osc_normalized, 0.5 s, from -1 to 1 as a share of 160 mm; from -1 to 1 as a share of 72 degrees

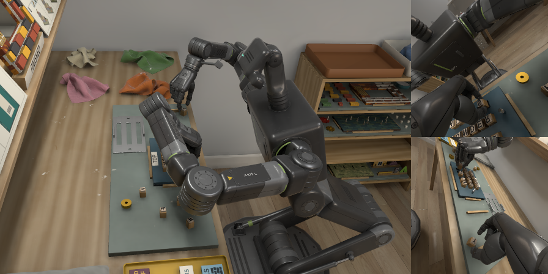R 368 -287 62, 0 0 -100, 71 71 0, 18, tips 15 23 124, 15 71 126, 6 43 74, -10 40 66, -21 39 59. L 401 52 62, 0 0 -100, 100 -2 0, 6, tips 15 -31 124, 16 -59 126, 6 -45 62, -10 -43 56, -22 -42 51. Base. Camera 592 1049 894, -19 -79 -58, -98 18 8

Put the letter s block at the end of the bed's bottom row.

[0.000, 0.000, 0.000, 0.000, 0.000, 0.000, 0.62, 0.000, 0.000, 0.000, 0.000, 0.000, 0.000, 0.000, 0.000, 0.000, 0.000, 0.000, 0.000, 0.000, 0.000, 0.000, 0.001, -0.001, -0.007, 0.000, 0.000, 0.000, 1.00, 0.000, 0.000, 0.000, 0.000, 0.000, 0.000, 0.000, 0.000, 0.000, 0.000, 0.000, 0.000, 0.000, 0.000, 0.000, 0.000, 0.000, 0.000]
